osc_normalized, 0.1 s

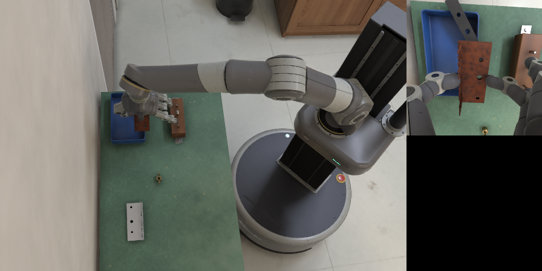R 484 -488 924, -14 -14 -98, -74 68 1, 41, tips 0 -35 159, 30 95 176, 0 29 161, -30 107 171. Base. Camera 962 74 2207, -39 -25 -89, -67 74 8

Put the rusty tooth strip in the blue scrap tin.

[0.064, -0.044, -0.039, -0.032, 0.023, -0.003, 0.66, 0.000, 0.000, 0.000, 0.000, 0.000, 0.000, 0.000, 0.000, 0.000, 0.000, -0.008, 0.006, 0.000, 0.000, 0.000]
